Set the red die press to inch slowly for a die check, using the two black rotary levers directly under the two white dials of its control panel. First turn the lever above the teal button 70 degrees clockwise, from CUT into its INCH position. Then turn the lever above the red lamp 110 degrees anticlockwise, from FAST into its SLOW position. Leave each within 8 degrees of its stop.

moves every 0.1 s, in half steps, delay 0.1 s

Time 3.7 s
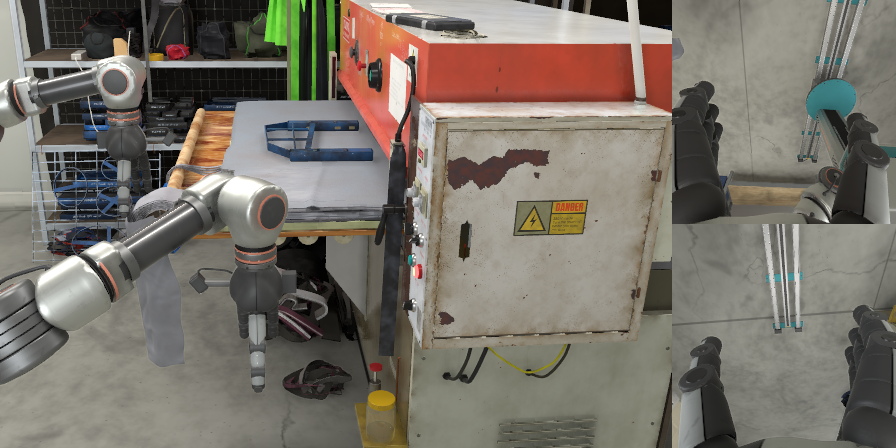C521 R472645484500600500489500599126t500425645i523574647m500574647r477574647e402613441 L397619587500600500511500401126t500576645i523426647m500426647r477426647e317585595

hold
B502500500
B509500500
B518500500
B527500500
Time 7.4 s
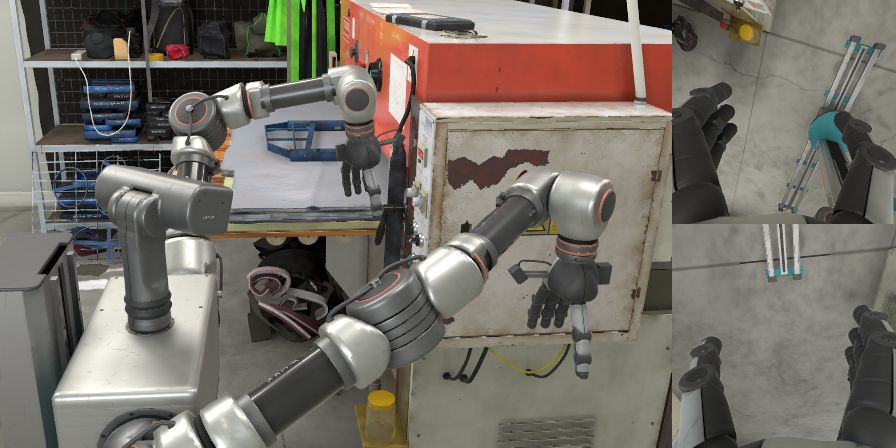C521 R590645496500600500490500599126t500425645i523574647m500574647r477574647e520613454 L515629614518595524539516409095t500560646i523447647m500447647r477447647e425587611

L497550565528472470500t500493500i500511500m500511500r500511500
L500554572531476467500t500492499i500511500m500511500r500511500
L501558577530480464500t500491499i500511500m500511500r500511500
L500560581528486464500t500491500i500512500m500512500r500512500
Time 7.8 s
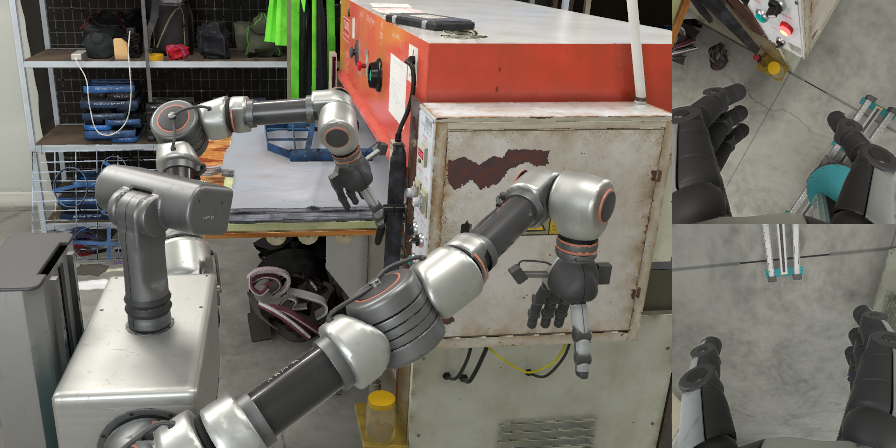C521 R590645496500600500490500599126t500425645i523574647m500574647r477574647e520613454 L516641630534581547558521422073t500551645i523460647m500460647r477460647e415594615

L499560582526490463500t500490500i500512500m500512500r500512500
L501560583522494462500t500490500i500505500m500505500r500505500
L505560582520500462500t500490500i500505500m500505500r500505500e455558523
L507562583516506461500t500489500e454558519
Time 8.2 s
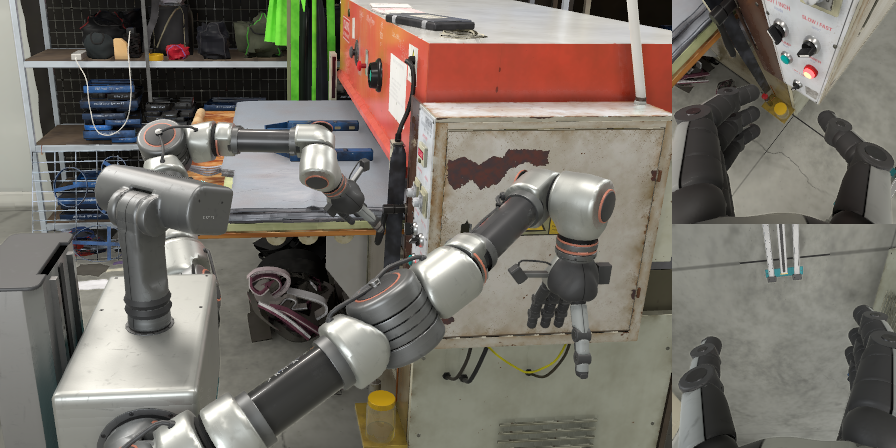C521 R590645496500600500489500599126t500425645i523574647m500574647r477574647e520613454 L517653648554560559565515426054t500541645i523469647m500469647r477469647e405606621

L507562583511510457500t500492500i500501500m500501500r500501500e455560515
L510558581503514455500t500492499i500506499m500506499r500506499
L513554576499520456500t500498500i500501500m500501500r500501500
L515546568493522457500t500497500i500502500m500502500r500502500
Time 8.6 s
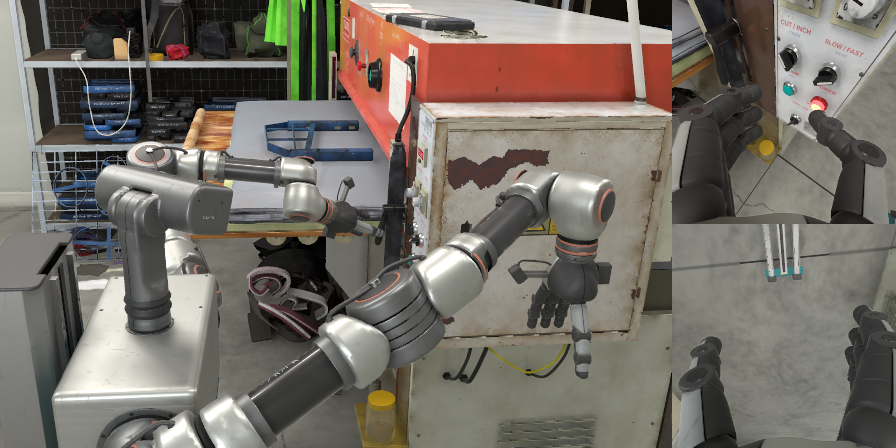C521 R590645496500600500490500599126t500425645i523574647m500574647r477574647e520613454 L521665665577538551557495418044t500534645i523472647m500472647r477472647e396619624

L518540558488524460500t500497500i500499500m500499500r500499500
L520534549483524461500
L520528540479524461500
L522520533476524465500
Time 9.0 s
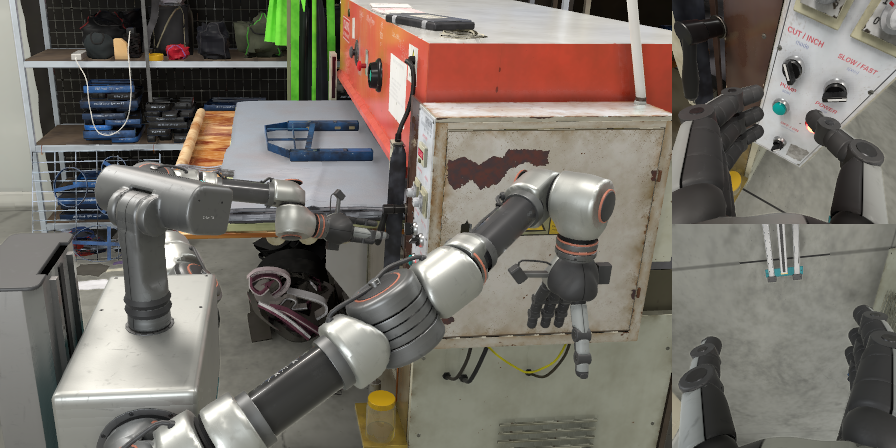C521 R590645496500600500490500599126t500425645i523574647m500574647r477574647e520613454 L525671673592521534539472412042t500531645i523471647m500471647r477471647e397630628

L522514526474524466500
L522510518473522470500
L521506514476520475500
L516502508482514483500
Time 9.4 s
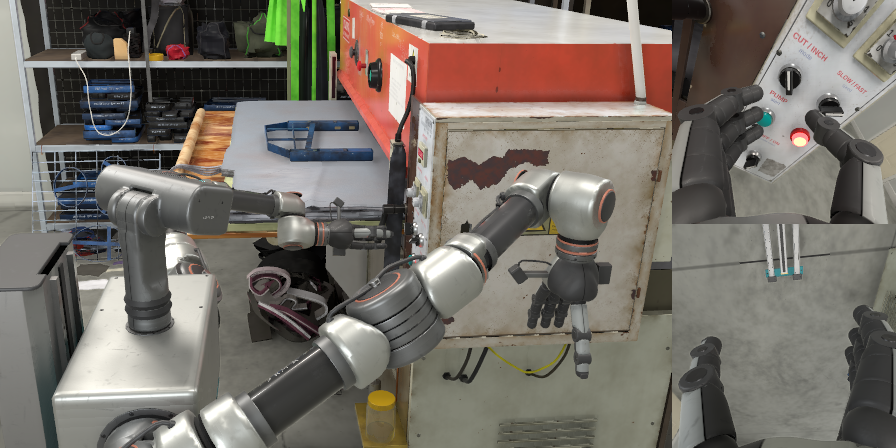C521 R590645496500600500490500599126t500425645i523574647m500574647r477574647e520613454 L531673677599503513513446417042t500531645i523471647m500471647r477471647e406635632

L510500503488508489500
L504500499493504494500
hold
L499500502
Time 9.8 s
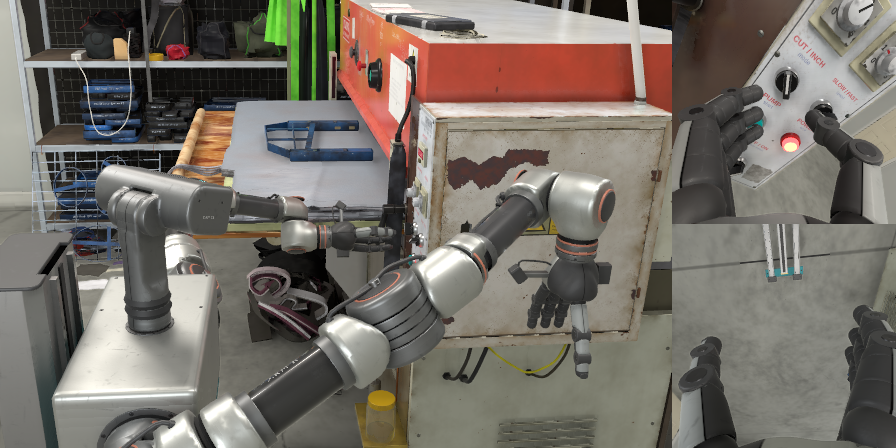C521 R590645496500600500490500599126t500425645i523574647m500574647r477574647e520613454 L532673677599500511509442419042t500531645i523471647m500471647r477471647e408637633

hold
L502498501t500497500i500503500m500503500r500503500
L512496503t500496499i500502500m500502500r500502500
L522496504502500499500t500487497i500506499m500506499r500506499
L528496505t500496500i500504500m500504500r500504500
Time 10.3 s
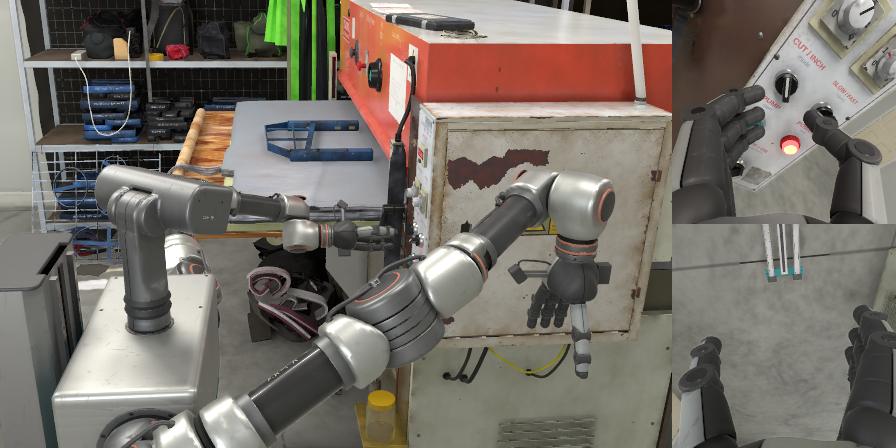C521 R590645496500600500490500599126t500425645i523574647m500574647r477574647e520613454 L535672678599500511509443418032t500524644i523475646m500475646r477475646e410638634

L530496504t500496501i500505500m500505500r500505500
L528496503t500498501i500504500m500504500r500504500
L526498503t500496500i500505500m500505500r500505500
L520500503t500495500i500505500m500505500r500504500
